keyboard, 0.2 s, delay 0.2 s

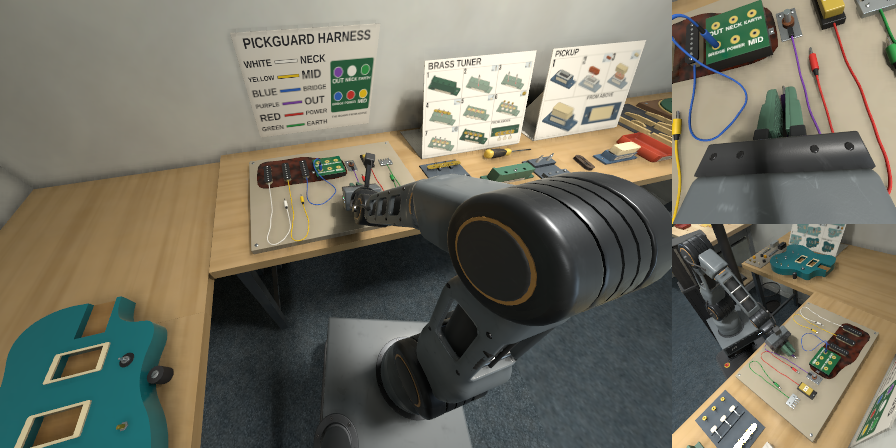R 57 470 490, -14 48 86, 99 1 15, 8. Base. Camera 493, 0 79 61, 100 0 0

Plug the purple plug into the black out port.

> a9 r26 w12 i3 e3 j4 x8
